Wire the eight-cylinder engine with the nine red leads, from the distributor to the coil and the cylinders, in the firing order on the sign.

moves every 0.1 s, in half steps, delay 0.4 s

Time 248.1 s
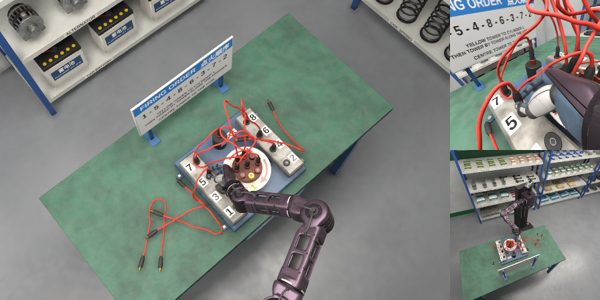C568 R496909392427565521532504595001t515529603i515549604m506538552r491536547l482535543e576851336

hold
hold
hold
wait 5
R500506500
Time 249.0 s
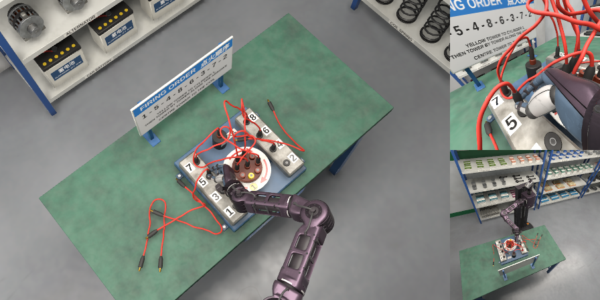C568 R496909392427565521532504595001t514529603i515549604m506538552r491536547l482535543e576851336

R500514500
R500518500
R499516498
R499510498
Rt502525488i503477488
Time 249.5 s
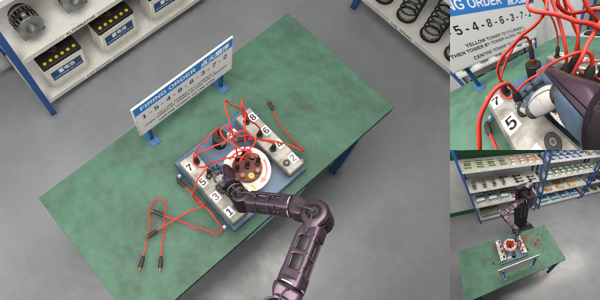C568 R496910392427565521532504595001t514529603i515549604m506538552r491536547l482535543e576851337

hold
hold
hold
hold
